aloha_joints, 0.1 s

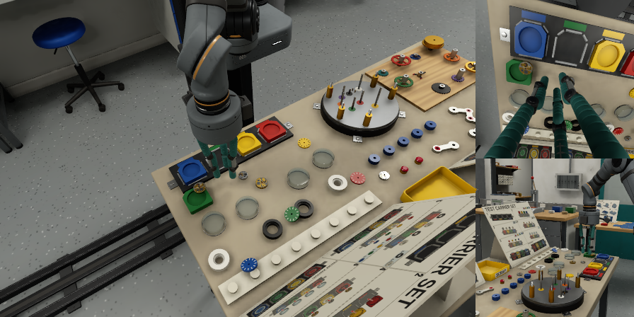R joints 22 15 26 101 -17 62 -107, 495 -280 52, 0 0 -100, -81 59 0, 27. Torso joints 703. Base. Camera 907 -438 616, -58 27 -77, 51 86 -8
[0.383, 0.266, 0.462, 1.764, -0.293, 1.076, -1.875, 0.21, 0.703, 0.000, 0.000, 0.000]

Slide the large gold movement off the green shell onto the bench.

[0.446, 0.287, 0.523, 1.644, -0.317, 1.147, -1.830, 0.29, 0.702, 0.000, 0.000, 0.000]
